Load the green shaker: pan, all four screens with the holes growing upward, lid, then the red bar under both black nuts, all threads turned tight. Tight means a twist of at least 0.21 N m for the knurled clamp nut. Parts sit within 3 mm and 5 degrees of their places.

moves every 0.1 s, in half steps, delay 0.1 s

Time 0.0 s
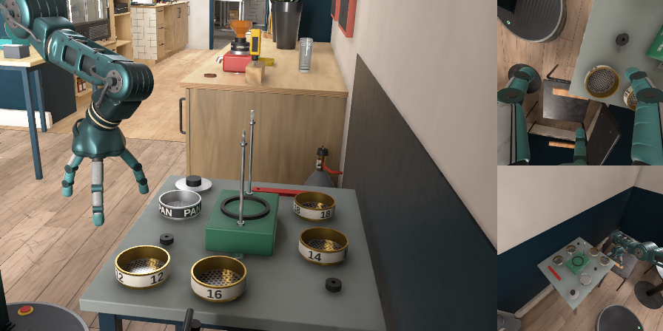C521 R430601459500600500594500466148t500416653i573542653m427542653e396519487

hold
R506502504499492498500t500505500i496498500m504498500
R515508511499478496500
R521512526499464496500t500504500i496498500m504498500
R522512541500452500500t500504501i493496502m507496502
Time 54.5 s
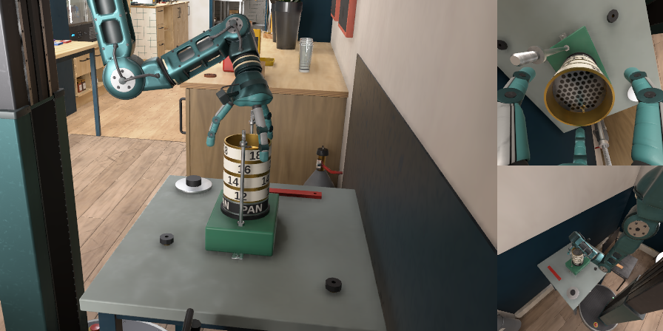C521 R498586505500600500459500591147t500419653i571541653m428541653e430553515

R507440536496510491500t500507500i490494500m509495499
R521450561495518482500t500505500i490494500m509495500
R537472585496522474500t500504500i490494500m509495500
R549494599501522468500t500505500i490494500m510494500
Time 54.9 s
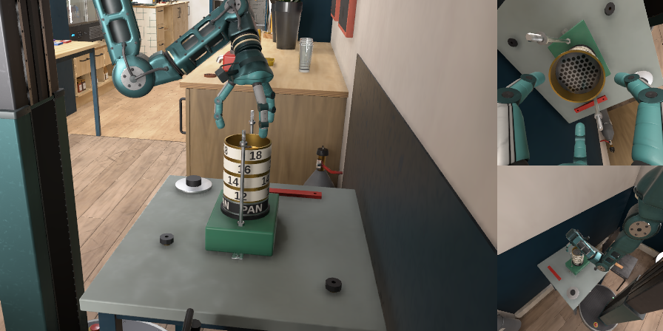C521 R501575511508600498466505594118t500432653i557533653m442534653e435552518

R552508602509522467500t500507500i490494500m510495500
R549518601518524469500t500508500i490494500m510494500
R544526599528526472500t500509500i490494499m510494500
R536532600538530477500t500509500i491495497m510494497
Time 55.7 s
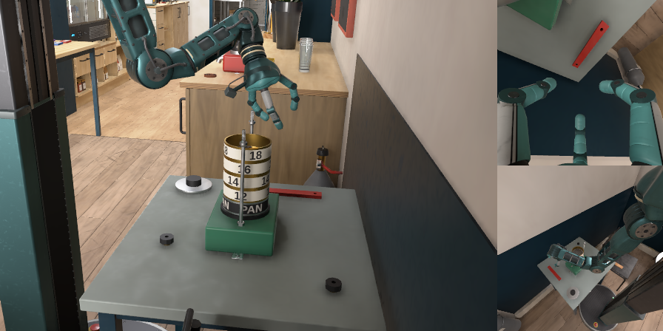C521 R518582552543589515504481598076t500449653i537522651m461522652e441550528

R482536571555552509500t500508499i489494496m511493496
R475532559549554516500t500502499i501501500m499500500
R467534549545556522500
R461534538540556526500
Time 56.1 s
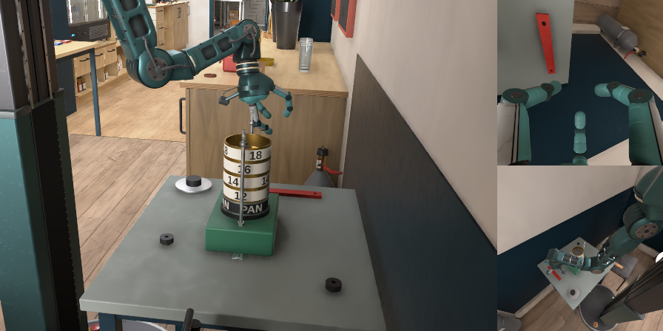C521 R515590570551580531543445572057t500459651i530517647m470517648e440550529

R453536529535556530500t500500499
R443536520528556534500
R436536512521556539500
R426538503514556542500
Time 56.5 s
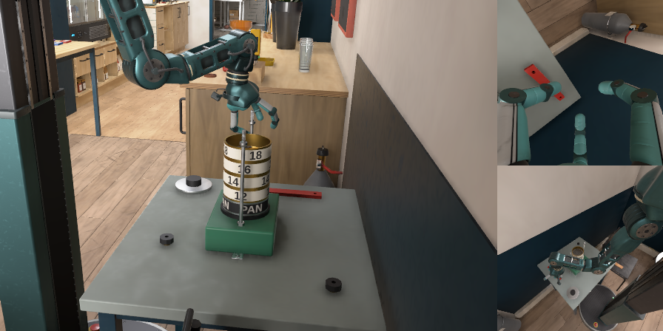C521 R505598577547583531577444532066t500458649i536521649m464521649e438551528

R417542495508556544500
R411544485500552545500
R405546476494546545500
R404546468488538541500
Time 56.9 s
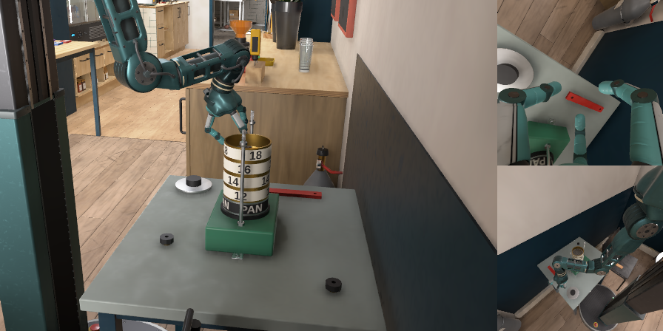C521 R490606577533592522594467498067t500458649i536521649m464521649e434552525

R407548463484530536500
R416556464482524531500
R430566469484520525500
R454564479489514517500
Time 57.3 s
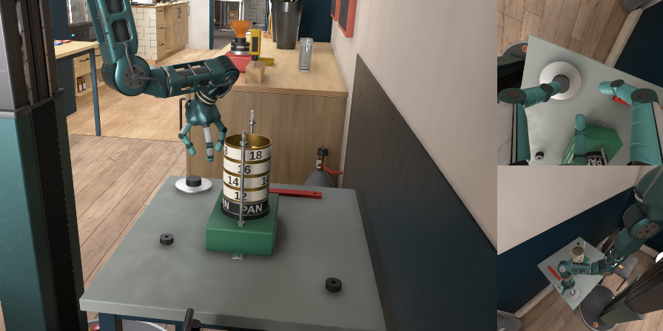C521 R468618569508600505596494472067t500458649i536521649m464521649e428553522

R477554491
R493534498501502502500
R500514500500502500500
hold
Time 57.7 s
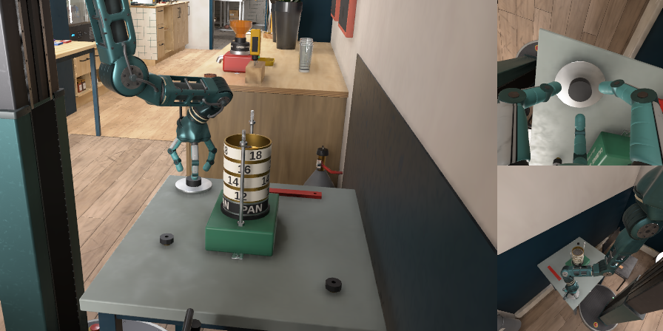C521 R461629566500600500594500466067t500458649i536521649m464521649e427553521

hold
R500500500i500500499m500500499
R500506500t500505494i496498493m504498493
R500514500
